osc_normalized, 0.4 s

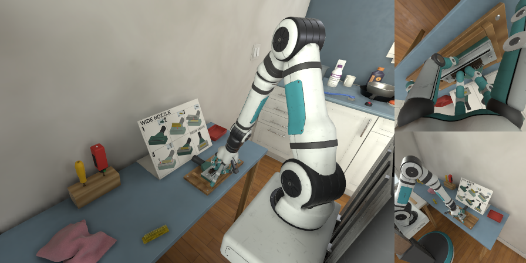R 424 -189 70, 25 0 -97, 97 -1 25, 21, tips 0 -19 147, 113 -37 129, 11 15 146, -11 15 146, -111 -36 131. Base. Camera 49 496 753, 52 -67 -53, -75 -65 8

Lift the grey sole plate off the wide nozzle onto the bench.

[0.000, 0.001, -0.047, 0.000, 0.000, 0.000, 1.00, 0.000, 0.032, 0.000, 0.000, 0.000, 0.000, -0.016, -0.032, 0.003, 0.021, -0.027, 0.001, 0.000, 0.000, 0.000, 0.000, 0.000, 0.000]
